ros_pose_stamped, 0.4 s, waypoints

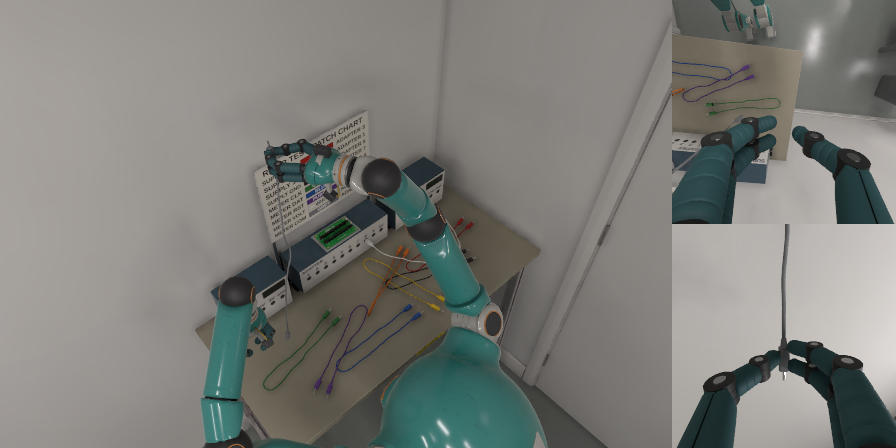R 476 -28 1645, 98 18 -8, -18 98 0, 6, tips 0 -12 145, 12 12 146, -12 11 146. L 441 185 1222, 6 -1 -100, 17 98 1, 16, tips 0 18 146, 12 -16 146, -12 -16 146. Base. Camera -151 501 2305, 46 -50 -74, -79 -61 -8
right_pose: {position: {x: 0.4762, y: -0.0282, z: 1.6447}, orientation: {x: -0.067, y: 0.733, z: 0.060, w: 0.674}}
right_gripper: {position: 0.0057}
right_thumb: {thumb_x: 0.0000, thumb_y: -0.0117, thumb_z: 0.1445}
right_index: {index_x: 0.0115, index_y: 0.0116, index_z: 0.1455}
right_middle: {middle_x: -0.0115, middle_y: 0.0106, middle_z: 0.1457}
left_pose: {position: {x: 0.4413, y: 0.1846, z: 1.2220}, orientation: {x: 0.087, y: 0.996, z: 0.000, w: 0.030}}
left_gripper: {position: 0.0164}
left_thumb: {thumb_x: 0.0000, thumb_y: 0.0176, thumb_z: 0.1455}
left_index: {index_x: 0.0115, index_y: -0.0159, index_z: 0.1465}
left_middle: {middle_x: -0.0115, middle_y: -0.0159, middle_z: 0.1465}
base: {forward: 0.0000, left: 0.0000, turn_left: 0.000}

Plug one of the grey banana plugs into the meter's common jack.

right_pose: {position: {x: 0.4763, y: -0.0279, z: 1.6445}, orientation: {x: -0.067, y: 0.733, z: 0.060, w: 0.674}}
right_gripper: {position: 0.0000}
right_thumb: {thumb_x: 0.0000, thumb_y: 0.0113, thumb_z: 0.1325}
right_index: {index_x: 0.0115, index_y: -0.0093, index_z: 0.1355}
right_middle: {middle_x: -0.0115, middle_y: -0.0105, middle_z: 0.1354}
left_thumb: {thumb_x: 0.0000, thumb_y: 0.0172, thumb_z: 0.1451}
left_index: {index_x: 0.0115, index_y: -0.0162, index_z: 0.1466}
left_middle: {middle_x: -0.0115, middle_y: -0.0162, middle_z: 0.1466}
base: {forward: 0.0001, left: -0.0002, turn_left: 0.000}
